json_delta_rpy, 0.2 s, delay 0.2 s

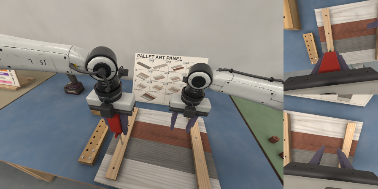R 439 -166 88, 0 0 -100, -21 -98 0, 54. L 392 85 148, 0 0 -100, -20 -98 0, 42. Base. Head 0 40. Camera 154 0 516, 77 0 -64, 0 -100 0

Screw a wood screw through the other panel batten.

{"left": {"position": {"x": 0.4, "y": 0.3, "z": -6.2}, "grip": 0.25}}
